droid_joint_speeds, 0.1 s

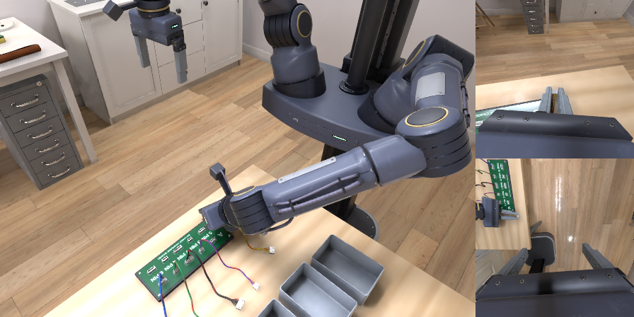R joints 4 19 7 87 -23 77 8, 470 -274 293, 0 0 -100, 0 -100 0, 110. L joints 10 83 39 63 -20 54 -92, 535 -82 16, -24 -67 -70, -94 34 0, 12. Torso joints 538. Camera 906 283 634, -59 -46 -66, -62 78 0

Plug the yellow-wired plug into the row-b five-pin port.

[0.00, -0.01, 0.00, 0.01, 0.00, 0.00, 0.00, 0.00, -0.01, -0.20, -0.03, 0.07, 0.20, 0.09, 0.46, 0.93, 0.000]
